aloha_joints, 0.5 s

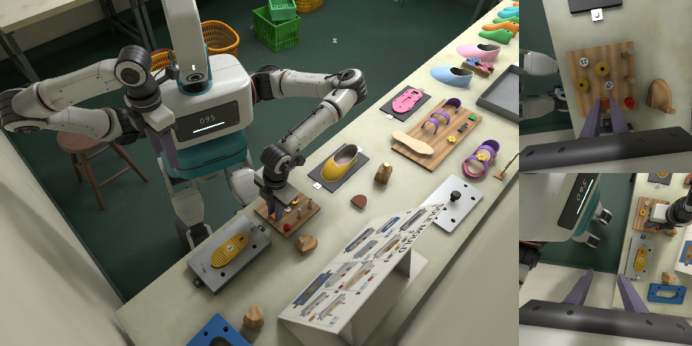R joints 151 35 -99 99 -37 108 -43, 300 -150 309, 0 0 -100, 94 35 0, 57. L joints 115 30 -108 108 109 -79 3, 411 101 30, 0 0 -100, 94 34 0, 19. Torso joints 207. Base. Camera 944 -150 954, -59 23 -77, 40 92 -4
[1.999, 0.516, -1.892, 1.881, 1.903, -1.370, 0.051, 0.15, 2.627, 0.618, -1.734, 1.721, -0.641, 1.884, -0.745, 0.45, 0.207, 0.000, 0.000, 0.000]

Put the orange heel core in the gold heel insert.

[2.028, 0.521, -1.859, 1.866, 1.941, -1.416, 0.039, 0.00, 2.627, 0.619, -1.734, 1.721, -0.641, 1.884, -0.744, 0.45, 0.207, 0.000, 0.000, 0.000]
